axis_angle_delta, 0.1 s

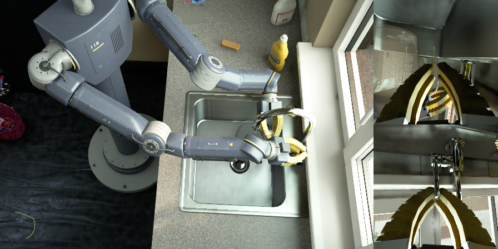R 885 164 1058, 57 64 -52, -69 71 12, 0. L 751 192 949, 60 -71 -37, 69 69 -22, 6. Camera 915 -531 2457, -28 34 -90, 78 63 -1

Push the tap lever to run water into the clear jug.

right position: -1.4 -0.8 -1.3; rotation: -0.68 0.59 0.44 4.5
left position: 0.0 0.0 0.0; rotation: -0.76 0.64 0.14 0.2; gripper: 0.0
